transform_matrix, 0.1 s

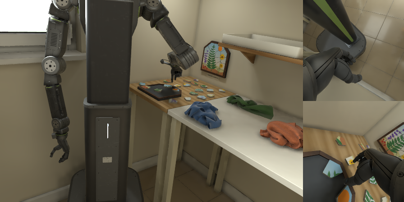R 313 -447 868, 0 0 -100, 84 -55 0, 36, tips 13 5 105, 13 73 106, 5 36 62, -8 34 55, -18 33 50. L -64 266 530, -8 60 -80, 6 80 60, 40, tips 13 -13 104, 18 -66 105, 3 -66 106, -10 -66 102, -23 -68 92. Base. Camera -1234 24 1335, 91 -19 -37, -18 -98 8
right matrix: 0.548 0.836 -0.003 0.313 0.836 -0.548 0.000 -0.447 -0.002 -0.003 -1.000 0.868; gripper: 0.036; thumb: 0.013 0.005 0.105; index: 0.013 0.073 0.106; middle: 0.005 0.036 0.062; ring: -0.008 0.034 0.055; little: -0.018 0.033 0.050
left matrix: -0.995 0.061 -0.083 -0.064 -0.001 0.800 0.600 0.266 0.103 0.597 -0.795 0.530; gripper: 0.040; thumb: 0.013 -0.013 0.104; index: 0.018 -0.066 0.105; middle: 0.003 -0.066 0.106; ring: -0.010 -0.066 0.102; little: -0.023 -0.068 0.092
base: 0.000 0.000 0.000

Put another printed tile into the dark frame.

right matrix: 0.473 0.881 -0.001 0.349 0.881 -0.473 -0.003 -0.503 -0.003 0.000 -1.000 0.866; thumb: 0.013 0.006 0.105; index: 0.013 0.072 0.106; little: -0.018 0.033 0.049
left matrix: -0.995 0.061 -0.083 -0.064 -0.001 0.800 0.601 0.266 0.103 0.597 -0.795 0.530; little: -0.023 -0.067 0.092
